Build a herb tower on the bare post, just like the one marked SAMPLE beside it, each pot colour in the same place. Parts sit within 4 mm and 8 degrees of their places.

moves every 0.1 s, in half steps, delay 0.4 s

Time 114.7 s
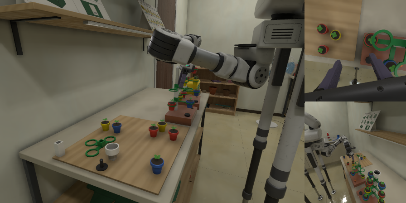C517 R538549478478598501503500600063e510495398

R450582455502486486500
R452582456500488487500
R459576461500490490500
R469562471501494494500
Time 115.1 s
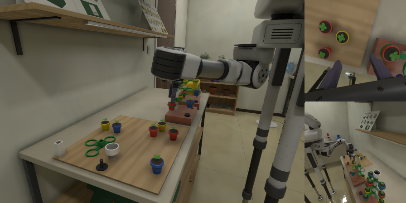C517 R526565468491600499492500600063e513509382

R480540480500496497500e513530480
R491518492502498499500
hold
hold
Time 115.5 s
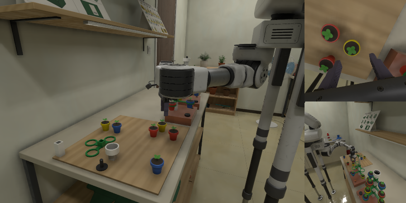C517 R516582460500600499483501599063e519521369

hold
hold
R500520500
R500540500
R500552500
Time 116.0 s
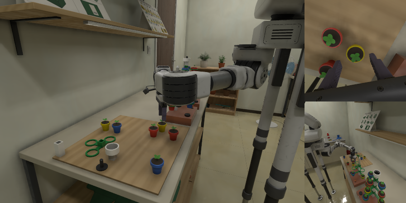C517 R515585458501600500483500598063e520524368

R500546500
R501530502
hold
hold
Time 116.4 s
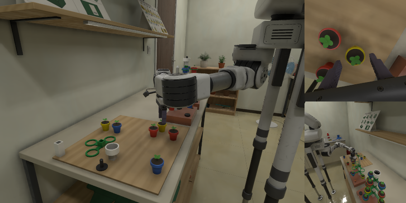C517 R515591458501600500483500598063e520527368

hold
R499500498500500500484
hold
hold
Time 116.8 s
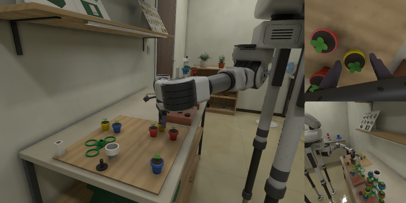C517 R515595459501600500483500598063e520529368

hold
hold
hold
R501484502
R501458502500498500500
